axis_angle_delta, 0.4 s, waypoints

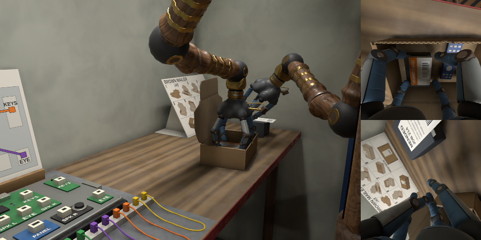R 703 -358 140, 63 17 -76, -55 78 -29, 0, tips 0 26 162, 32 5 189, -1 35 190, -32 4 190. L 604 -190 44, 1 0 -100, -98 18 -1, 106, tips 0 61 179, 66 1 179, -1 -65 179, -61 0 178. Base. Camera -272 620 401, 82 -53 -22, -54 -84 1

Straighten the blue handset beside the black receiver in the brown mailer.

right position: 0.0 0.0 0.0; rotation: -1.00 -0.03 -0.03 0.1; thumb: 0.0 0.1 -0.1; index: 0.1 0.0 0.1; middle: 0.0 -0.2 -0.1; ring: 0.0 0.0 0.0
left position: -1.7 2.2 2.0; rotation: 0.17 0.98 0.05 0.4; gripper: 9.2; thumb: 0.0 -0.6 0.1; index: -0.8 -0.1 0.0; middle: 0.1 1.0 0.0; ring: 0.5 0.0 0.1
base: 0.0 0.0 0.0
